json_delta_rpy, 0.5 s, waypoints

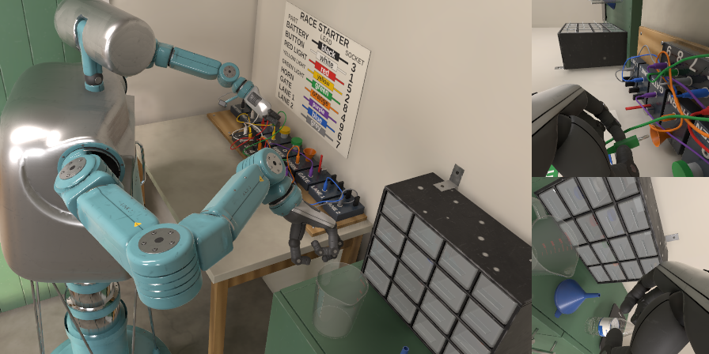R 477 -370 296, 4 -50 -87, 100 9 0, 12, tips 17 28 107, 17 66 108, 7 43 74. L 590 412 169, 73 14 -67, -26 96 -9, 1, tips 18 -35 106, 19 -56 108, 7 -45 62. Base. Camera 174 -1029 994, 22 79 -58, 98 -20 9

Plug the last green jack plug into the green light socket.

{"right": {"position": {"x": 0.1, "y": 0.2, "z": -0.2}, "thumb": {"thumb_x": -0.1, "thumb_y": -0.1, "thumb_z": 0.0}, "index": {"index_x": -0.2, "index_y": 0.6, "index_z": 0.3}, "middle": {"middle_x": 0.0, "middle_y": 0.0, "middle_z": 0.1}}, "left": {"position": {"x": 43.4, "y": 10.8, "z": -57.2}, "rotation": {"roll": 2.4, "pitch": -11.2, "yaw": -3.4}, "grip": 0.00, "thumb": {"thumb_x": 1.0, "thumb_y": -9.0, "thumb_z": -4.0}, "index": {"index_x": 1.0, "index_y": 9.0, "index_z": -5.0}, "middle": {"middle_x": 0.0, "middle_y": 0.0, "middle_z": -0.1}}}
